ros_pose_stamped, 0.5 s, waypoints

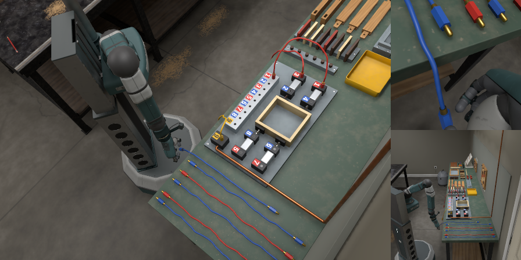R 181 -330 768, 34 33 -88, -35 -82 -45, 13, tips 18 27 106, 17 67 108, 6 43 74. Base. Camera 326 -1014 2100, -3 50 -87, 96 -22 -16
pose: {position: {x: 0.1814, y: -0.3299, z: 0.7680}, orientation: {x: -0.945, y: 0.217, z: -0.134, w: 0.205}}
gripper: {position: 0.0134}
thumb: {thumb_x: 0.0175, thumb_y: 0.0268, thumb_z: 0.1064}
index: {index_x: 0.0174, index_y: 0.0670, index_z: 0.1081}
middle: {middle_x: 0.0065, middle_y: 0.0434, middle_z: 0.0739}
base: {forward: 0.0000, left: 0.0000, turn_left: 0.000}

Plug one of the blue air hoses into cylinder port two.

pose: {position: {x: 0.1936, y: -0.3306, z: 0.7600}, orientation: {x: -0.949, y: 0.200, z: -0.131, w: 0.206}}
gripper: {position: 0.0132}
thumb: {thumb_x: 0.0175, thumb_y: 0.0275, thumb_z: 0.1059}
index: {index_x: 0.0173, index_y: 0.0680, index_z: 0.1074}
middle: {middle_x: 0.0065, middle_y: 0.0440, middle_z: 0.0743}
base: {forward: 0.0000, left: 0.0000, turn_left: -0.001}
